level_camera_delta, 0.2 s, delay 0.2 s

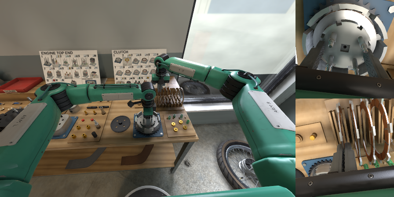R 83 418 574, 0 100 0, 100 0 5, 2. L -1 490 381, 0 100 1, -6 -1 100, 74. Base. Camera 547, 0 65 76, 100 0 0

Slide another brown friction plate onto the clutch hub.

R500442496500500500498 L498463499501500497498 B500500500
